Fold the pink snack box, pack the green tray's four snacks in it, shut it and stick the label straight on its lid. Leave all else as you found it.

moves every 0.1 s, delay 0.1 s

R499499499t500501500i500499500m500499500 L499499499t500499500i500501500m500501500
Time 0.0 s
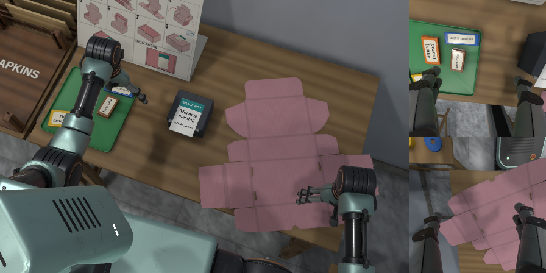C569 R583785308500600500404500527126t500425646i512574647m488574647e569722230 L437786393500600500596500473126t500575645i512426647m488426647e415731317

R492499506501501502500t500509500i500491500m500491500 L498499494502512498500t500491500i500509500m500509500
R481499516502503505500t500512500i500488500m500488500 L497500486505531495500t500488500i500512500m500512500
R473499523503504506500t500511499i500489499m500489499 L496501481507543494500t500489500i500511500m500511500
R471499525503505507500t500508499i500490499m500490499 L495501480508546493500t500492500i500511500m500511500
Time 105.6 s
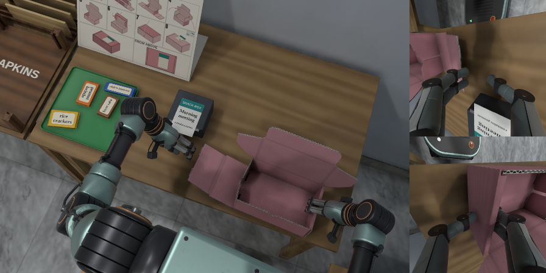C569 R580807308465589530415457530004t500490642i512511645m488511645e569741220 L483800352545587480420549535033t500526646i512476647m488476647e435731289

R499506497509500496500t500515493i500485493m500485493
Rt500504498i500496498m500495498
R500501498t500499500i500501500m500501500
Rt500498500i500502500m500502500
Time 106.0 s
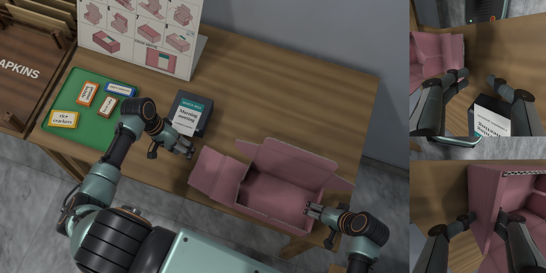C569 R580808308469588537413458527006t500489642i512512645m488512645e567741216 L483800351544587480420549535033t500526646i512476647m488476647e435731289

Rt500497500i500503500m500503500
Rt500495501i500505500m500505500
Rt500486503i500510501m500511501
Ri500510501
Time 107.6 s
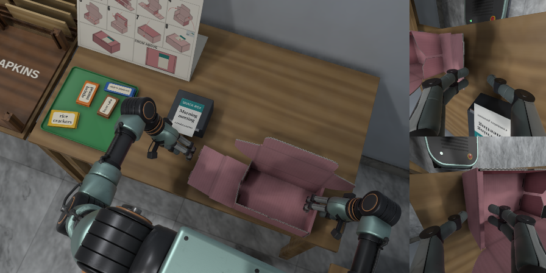C569 R580801308460590517418456536036t500473645i512526646m488526647e572741225 L483800352544587480420549535033t500526646i512476647m488476647e434731289

Rt500505500m500495500
Rt500505500i500495500m500495500
Rt500505500i500495500m500495500
Rt500505500m500495500
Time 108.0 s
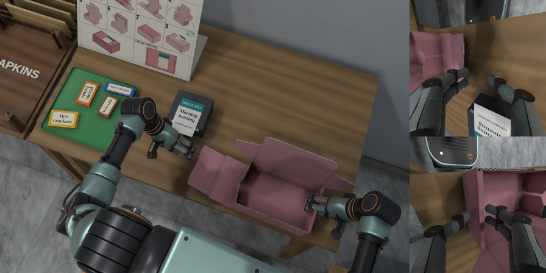C569 R580801308460590517417456536023t500480645i512520646m488520647e572741225 L483800352544587480420549535033t500526646i512476647m488476647e434731289

Rt500505500i500495500m500495500
Rt500505500i500495500m500495500
Rt500505500m500495500
Rt500505500i500495500m500495500
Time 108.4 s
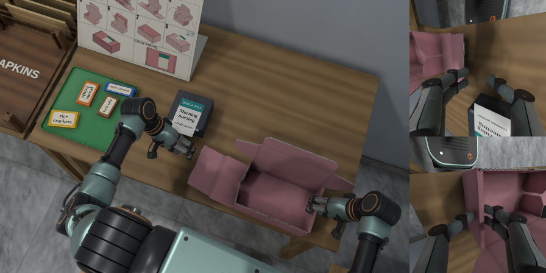C569 R580801308460590517417456535011t500486646i512514646m488514647e572741225 L483800352544587480420549535033t500526646i512476647m488476647e434731289

Rt500499500i500495500m500499500
Rt500502499i500499500m500498499
Rt500514494i500491496m500488495
Rt500526486i500482491m500480490
Rt500531481i500477488m500475487
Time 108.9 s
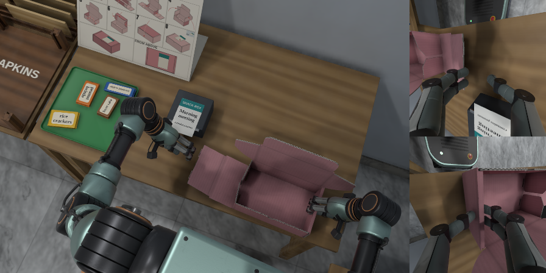C569 R580801308460590517417456536007t500488645i512512646m488512647e572741225 L483800352544587480420549535033t500526646i512476647m488476647e434731289

Rt500529482i500477488
R500499499m500475487
R500501499
R500503499
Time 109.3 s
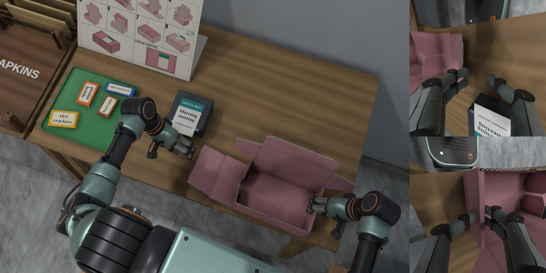C569 R580802308460590517417456536005t500490644i512512646m488512646e572741225 L483800352544587480420549535033t500526646i512476647m488476647e434731289

R500504499
R501505499
hold
R500505499t500526485i500476488m500474487
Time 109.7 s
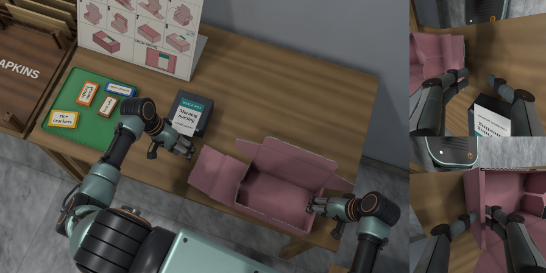C569 R580802308460590518417456535004t500491643i512512646m488512646e572741225 L483800351545587480420549535033t500526646i512476647m488476647e435731289

hold
hold
L501511498500500499500m500501500
L501522496t500494499i500505499m500505499
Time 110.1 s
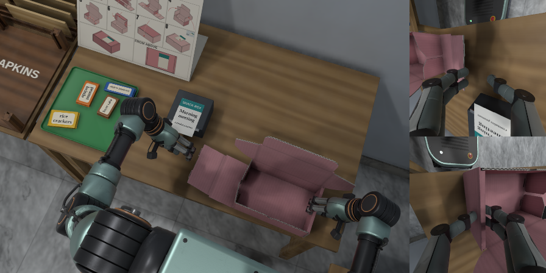C569 R580802308460590518417456535004t500491643i512512646m488512646e572741225 L483802351545587480420549535033t500526646i512476647m488476647e435731289

L501527495499499498500t500497500i500502500m500503500
L502524495499499498500t500492498i500506499m500506499
L514516492498500496500t500501500i500500501m500500501
L526506489498500494500t500505500i500496500m500495500
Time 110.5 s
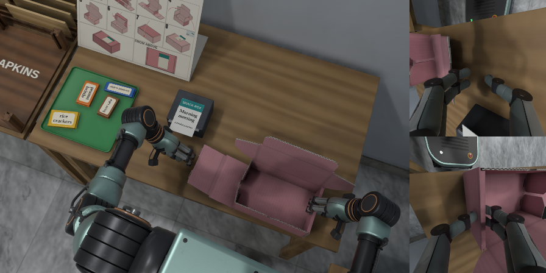C569 R580802308460590518417456535004t500491644i512512646m488512646e572741225 L484811349548585479421552533023t500520645i512480646m488480646e439732289

L526499489497500493500t500507501
Ri500475487 L520497491497500493500i500494500
L515496494498500493500t500504500i500494500m500494500
L511495495498500494500t500504500i500495500m500494500
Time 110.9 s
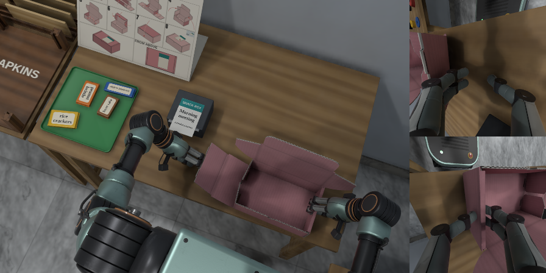C569 R581802308460590518417456535004t500491644i512512646m488512646e572741226 L494811345556579476427561531034t500526645i512475646m488475646e443734288

L511495495497500494500t500505500i500493500m500494500
L512495495497500493500t500504500i500494500m500495500
L513495495497500491500t500505500i500492500m500494500
L514495494496500490500t500505500i500493500
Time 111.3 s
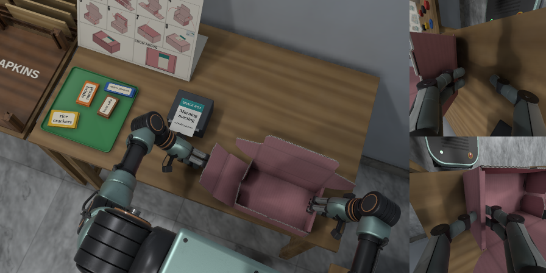C569 R580802308460590518417456535004t500491644i512512646m488512646e572741226 L499809343565571472435571528047t500532645i512467646m488468646e445735289

L518494492495500488500t500506500i500491500m500495500
L523493490494500486500i500492500
L527492488494500485500
L531490487495500487500
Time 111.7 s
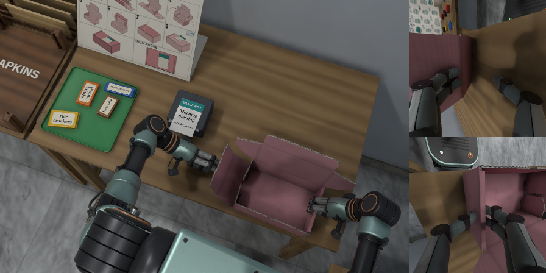C569 R580802308460590518417456535004t500491644i512512646m488512646e572741225 L508806339577554467451584521059t500537645i512460646m488463646e449735290

L530486487498500497500i500498500
Rt500525486i500475486m500474486 L527482488503500508500i500500501
L527484488507500516500
L529490487509500522500i500501500
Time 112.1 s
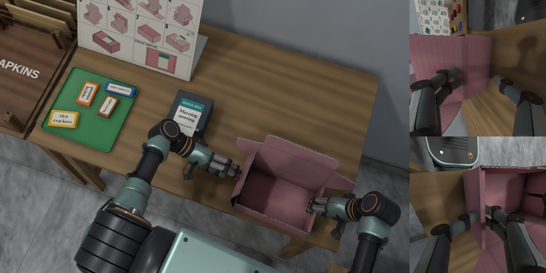C569 R580802308460590518417456535004t500491644i512512646m488512646e572741225 L519800334576557467448582523059t500538645i512460646m488463646e452737285

L530496488510500525500t500498500i500504500m500502500
L530501488511500526500t500497500i500501500
L525506489509500523500t500490499i500507500m500506500
L513510495506500514500t500479495i500515497m500516497
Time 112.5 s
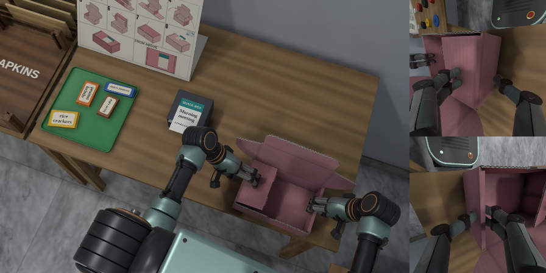C569 R581802308460590518417456535004t500491644i512512646m488512646e572741226 L531800329548585480422553534053t500534645i512464647m488465646e470741269

L502514499503500507500t500486497i500511498m500511498
L498516501501500504500t500492499i500506499m500509499
L500517500501500505500t500502502i500499501m500501501
L500518499502501506500t500504502
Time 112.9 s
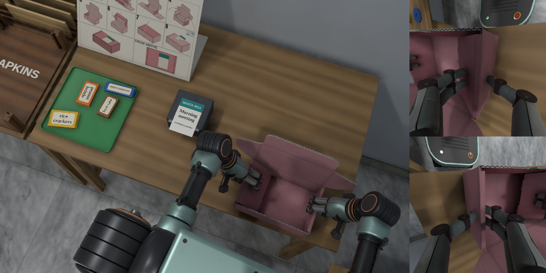C569 R580802308460590518417456535004t500491644i512512646m488512646e572741226 L531805329541589483418545535033t500523643i512472645m488473645e473741268

L500518499503501507500t500500501i500502501m500503501
L499519499503500509500t500497500i500503500m500505500
L499517500504500509500t500496500i500504500
L498511500t500495499i500505499m500507499
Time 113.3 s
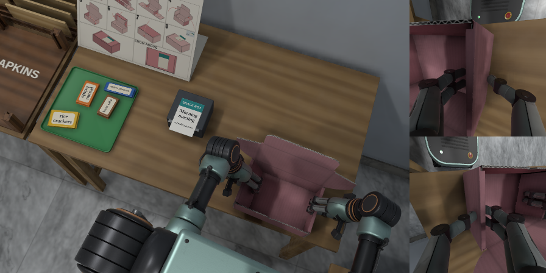C569 R581802308460590518417456535004t500491644i512512646m488512646e572741226 L531812329532594486414534537034t500524644i512473646m488473646e478740268

L497505501501500502500t500494499i500506499m500507499
Lt500494499i500506499m500508499
L498501501t500494499i500506499m500508499
Rt500524487i500474486m500473486 L497501501499500498500t500494498i500507499m500510498
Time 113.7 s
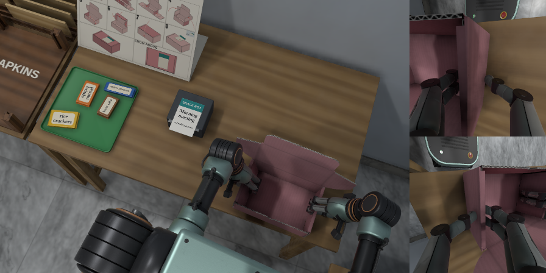C569 R581802308460590518417456535004t500491644i512512646m488512646e572741226 L530814330529595488413531538027t500520644i512476646m488476646e479740267

L496501501498500496500t500493498i500508499m500511498
L496501501497500495500t500492498i500509498m500512497
L495501501497500493500t500491498i500510498m500512497
L495501502497500492500t500491497i500511497m500513496
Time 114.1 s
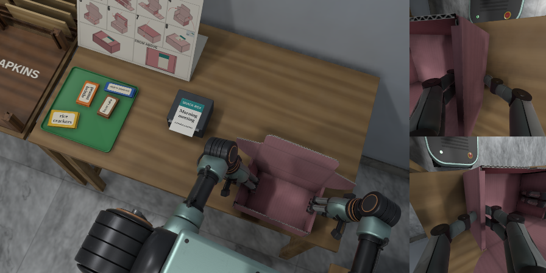C569 R581802308460590518417456535004t500491644i512512646m488512646e572741226 L530814330534593485415537537024t500518644i512477646m488477646e477741269

L494501502497500492500t500491497m500515496
L494500502497500493500i500514496m500516495
L495500502497500494500t500492497i500515495m500517494
L496500502t500492497i500516495m500519494
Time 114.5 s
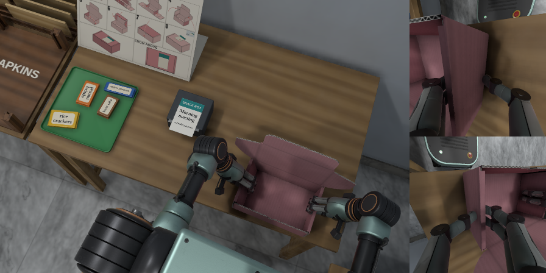C569 R580802308460590518417456535004t500491644i512512646m488512646e572741226 L529814330544588481420548534021t500515643i512477647m488477647e471741272

L497500501500500500500t500491497m500518494
L498500500503500505500t500491497i500514495
L499500500505500510500t500490496i500514495
L500501499505500513500t500489496m500517494
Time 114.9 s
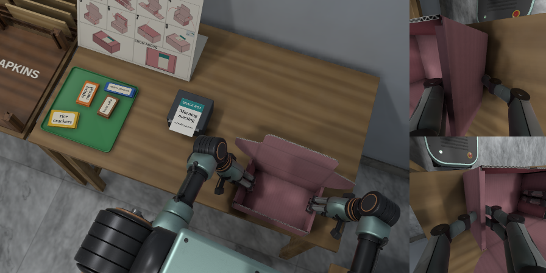C569 R580802308460590518417456535004t500491644i512512646m488512646e572741226 L529814330539591484417542536018t500515643i512479646m488479646e473741270

L500501500504500511500t500488495i500514495m500517494
L498502500501500504500t500487494i500514495m500517494
L496502501499500497500t500483493i500516495m500519494
L495502502497500493500t500483492i500516495m500519493
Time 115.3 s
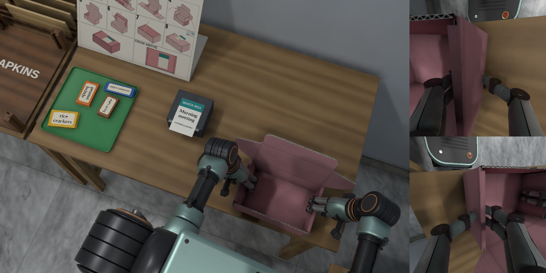C569 R580802308460590518417456535004t500491644i512512646m488512646e572741226 L529814330533593486414536537017t500515643i512480645m488481645e476741269

L495502502497500493500t500482492i500517495m500520493
L496501501500500500500i500518494m500521492
Rt500523488i500473485m500473485 L498501500502500506500t500483492i500519493m500522492
L499502500503500508500
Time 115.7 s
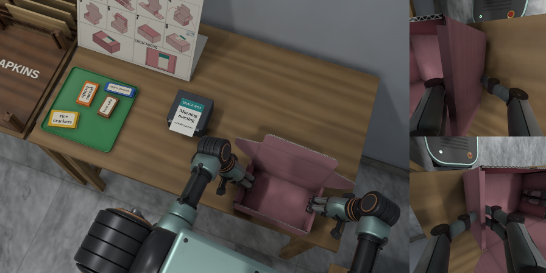C569 R580802308460590518417456535004t500491644i512512646m488512646e572741226 L529814330535592485415538536015t500513643i512481645m488481645e475741270

L499502500503500507500t500482490i500519492m500522491
hold
Lt500480489i500519493m500522491
hold
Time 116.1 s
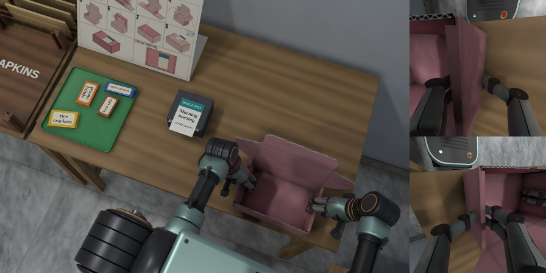C569 R580802308460590518417456535004t500491644i512512646m488512646e572741226 L529814330530595488413533537013t500513643i512483644m488483644e477740268

Lt500478488
hold
L497502501500500501500
hold
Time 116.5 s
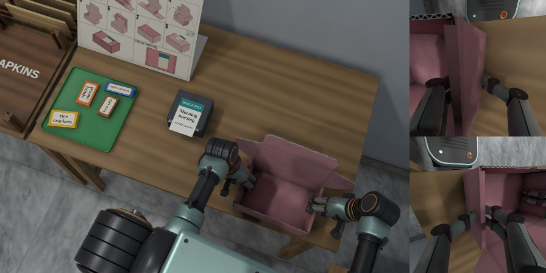C569 R580802308460590518417456535004t500491644i512512646m488512646e572741226 L529814330530595488413532537011t500513643i512484644m488484644e477741268

hold
L498502500i500518494m500521492
hold
hold
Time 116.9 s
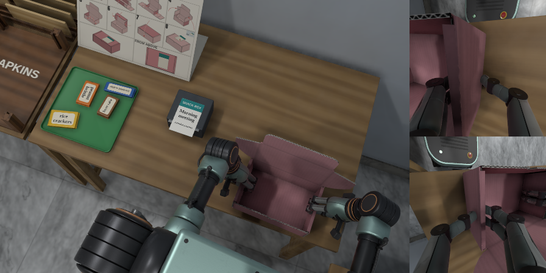C569 R580802308460590518417456535004t500491644i512512646m488512646e572741226 L529814330530595488413532537009t500512643i512485644m488485644e477741268

Lt500477487i500517494m500520492
hold
Li500517493m500520491
hold
L500499500499500498500
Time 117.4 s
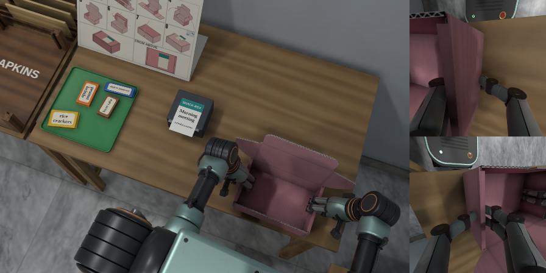C569 R580802308460590518417456535004t500491644i512512646m488512646e572741226 L528815330529595488413532537004t500509642i512488644m488488644e477741268

L500499501498500495500
L499499501497500492500
Rt500522489i500473484m500472484 L498499501497500491500
L499499501499500497500
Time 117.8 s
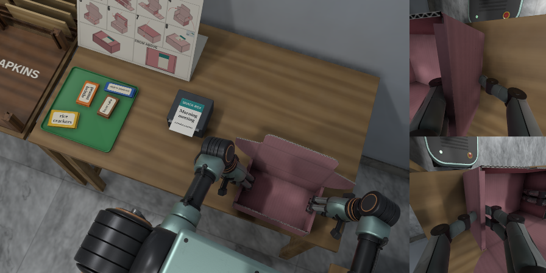C569 R580802308460590518417456535004t500491644i512512646m488512646e572741226 L528815330535593485415538537004t500509642i512488644m488488644e475741270

L500499501502500504500
L500499500503500506500
L501500500502499505500
L500500500501500503500
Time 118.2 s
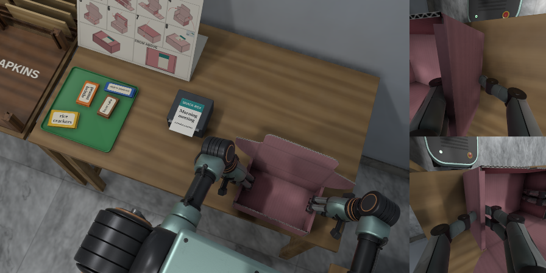C569 R580802308460590518417456535004t500490644i512512646m488512646e572741226 L528815331532594487414535537004t500509642i512488644m488488644e476741269

L500500500
Li500518492m500521490
hold
L500500500501499500500
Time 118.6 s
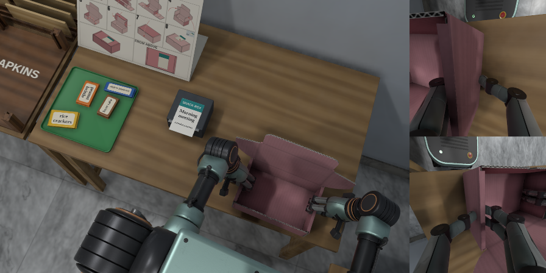C569 R580802308460590518417456535004t500490644i512512646m488512646e572741226 L528815331529595487413532538004t500509642i512488644m488488644e477741269

L500499499508500496500
L499499497517501490500
L499499496521501487500
L499499496522501487500
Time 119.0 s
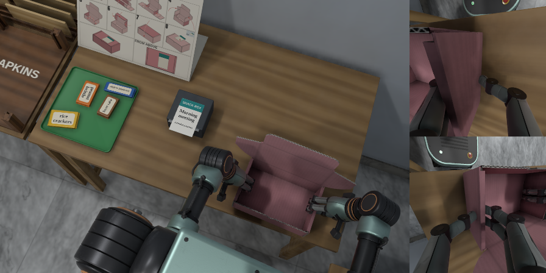C569 R580802308460590518417456535004t500490644i512512646m488512646e572741226 L528815331540592505417534544003t500509642i512488644m488489645e472741258

L500498496523501487500
L499499496523502486500
R501505497 L499503498517502489500t500476487i500516493m500519490
L498509499i500514495m500517491
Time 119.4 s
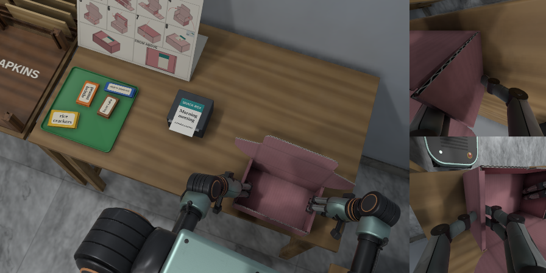C569 R580802308459590518418456535004t500491644i512512646m488512646e572740226 L528813330550582528420531552004t500512643i512490643m488491645e468739247

Rt500527483i500476488m500475487 L498514499t500474485i500516493
L498516499
L497515499
L497516499
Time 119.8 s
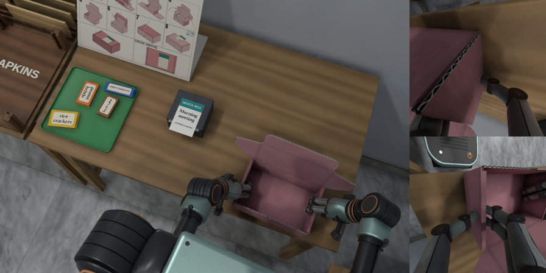C569 R580802307460590518418456535004t500492643i512513646m488513646e572740226 L529814330550582529419532550004t500512643i512490643m488491645e468739247

hold
hold
L497512499
L497509499
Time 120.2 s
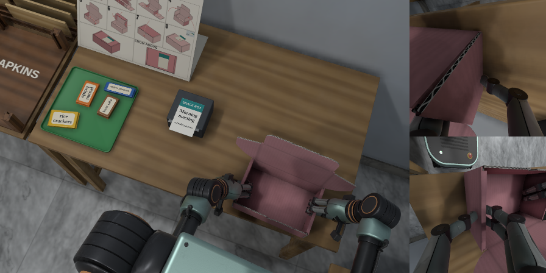C569 R580802307459590518418456535004t500492643i512513646m488512646e572741225 L529814330550582529419532550004t500512643i512491643m488491645e468739247

L497505499504506497500
Rt500525485m500474487 L498503499503505498500
L498502499502504497500
hold
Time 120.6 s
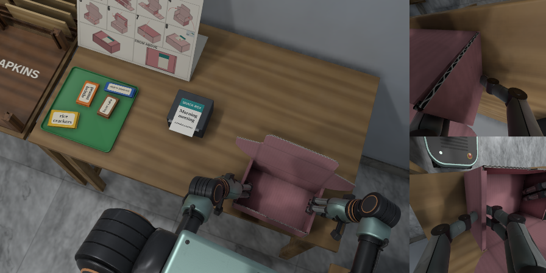C569 R580802307459590518418456535004t500492643i512513646m488513646e572741225 L528814330547583529419529550004t500511642i512490643m488490645e469739246

L499502499
hold
Rt500523487m500474488
Rt500521489i500478490m500477489 L499502499502503496500
Rt500516492i500483492m500482492
Rt500506498i500493498m500493498
Rt500499500i500501500m500501500
Rt500498500i500501500m500501500
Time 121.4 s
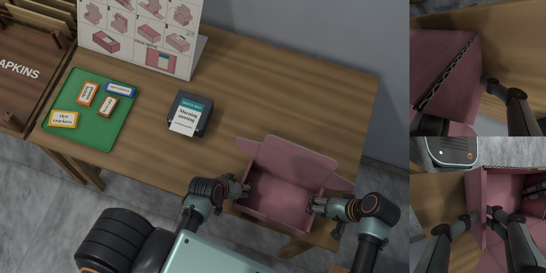C569 R580802307459590518418456535006t500492643i512515647m488514647e572741225 L528814330548583529419529551004t500511642i512490643m488490645e469739246

Rt500497500i500501499m500501499
Ri500500499
Rt500497500i500501499m500501499
Rt500494501i500503500m500503500
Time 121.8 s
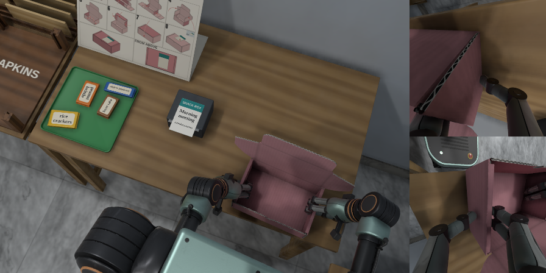C569 R580803308459590517418456535011t500489643i512517646m488516647e572741226 L528814330549582528420530552004t500510642i512490643m488490645e468739246

Rt500493502i500503500m500504500
Rt500494502i500503500
Rt500493501i500503500m500503500
hold
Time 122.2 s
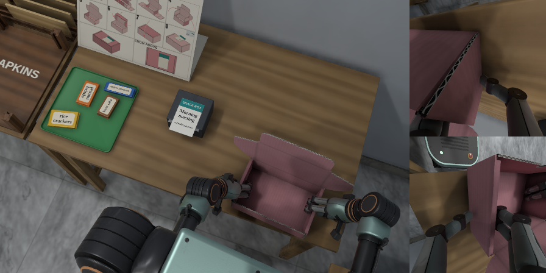C569 R580804308460590517417456535023t500481645i512521646m488521647e572741225 L528814330550582528421531553003t500510642i512489643m488490645e468739246

Ri500501500
hold
R499497499
R500481497 L499501499
R503463494i500499500m500499500
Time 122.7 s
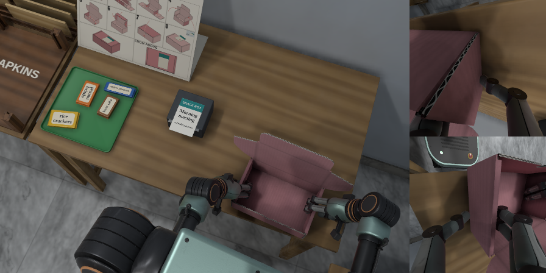C569 R580802307459590517418456536028t500478645i512522646m488522647e572741225 L528814330551582528421531553004t500510642i512489643m488490645e467739246

R513458487t500503499i500498499m500497499 L499500499
R523462479t500507498i500495498m500494498
R527467473500501500500t500511497i500492498m500491498
R528469470500501499500t500498501i500500501m500502501
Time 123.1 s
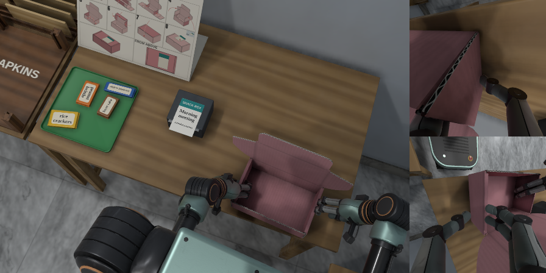C569 R587786301460590518417456536020t500482644i512519645m488518645e580741217 L528814330551581528421531553003t500510642i512489643m488490645e467739246

R526471469t500494502
R525471470499500500500
R516481480499500500500
Ri500501500 L500501499
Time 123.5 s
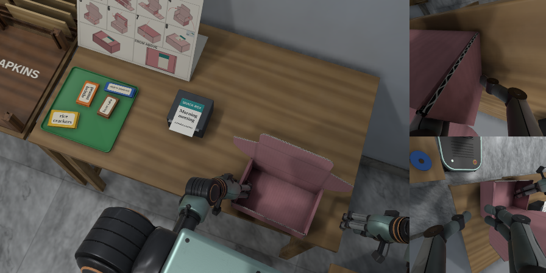C569 R598774289462591518417458537025t500479645i512520646m488520647e597737204 L528814330551581529421531553003t500510642i512489643m488490645e467739246

R499499499
hold
hold
hold
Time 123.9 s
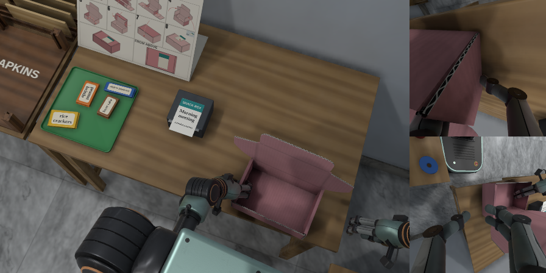C569 R599773288461591517417458537026t500478645i512521646m488521647e597737204 L528814330551581529421531553003t500510642i512489643m488490645e467739246

hold
hold
R499500500
hold
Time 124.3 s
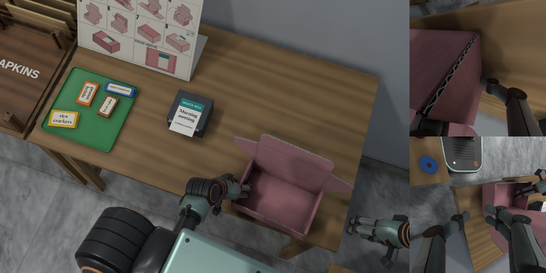C569 R599773288461591517417458537026t500478645i512521646m488521647e597737204 L528814330551581529421531553003t500510642i512490643m488490645e467739246

hold
hold
B500503499
B499512497
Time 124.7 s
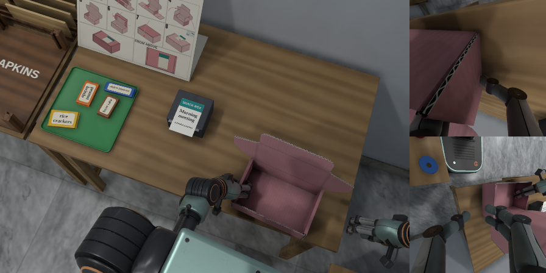C569 R599774288461590517417457537026t500478645i512521646m488521647e597737204 L528814330551581528421531553003t500510642i512490643m488490645e467739246

B498527493
B497542489
B497553486
B497559484
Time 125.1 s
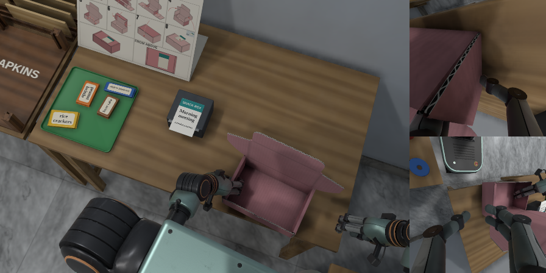C569 R586774291462590519419457539026t500478645i512521646m488521647e581737208 L517814335551581527422530555003t500510642i512490643m488489645e453739253

B497561483
B497558484
Lt500476487i500517492m500520490 B497551486
B497539489
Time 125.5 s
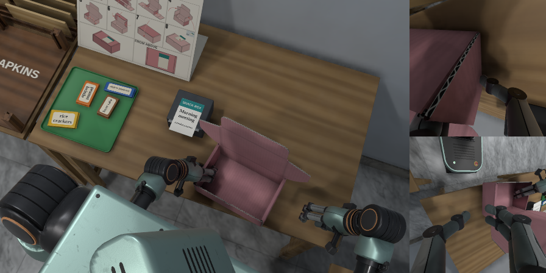C569 R568773297463591520420458543026t500478645i512521646m488521647e563737212 L501814343553581525425531559003t500510642i512490643m488489645e437739262

B498525493
B499510497
hold
hold
